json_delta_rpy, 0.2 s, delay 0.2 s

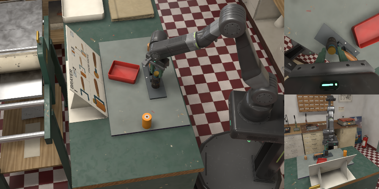R 566 -103 125, 0 0 -100, 85 -53 0, 39. Base. Camera 534 1076 1492, 5 -60 -80, -99 -10 1

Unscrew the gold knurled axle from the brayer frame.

{"arm": {"position": {"x": -0.1, "y": 0.5, "z": -0.7}, "rotation": {"roll": 0.0, "pitch": 0.0, "yaw": -0.2}, "grip": 0.00}}
